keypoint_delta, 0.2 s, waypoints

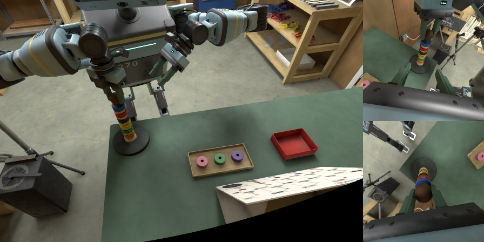R -244 458 518, 0 100 0, 92 0 -40, 38. L -104 438 603, -68 61 -40, -51 0 86, 62. Camera 709, -2 75 66, 100 3 0

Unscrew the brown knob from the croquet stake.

R499500500505500471494500529 L499499500
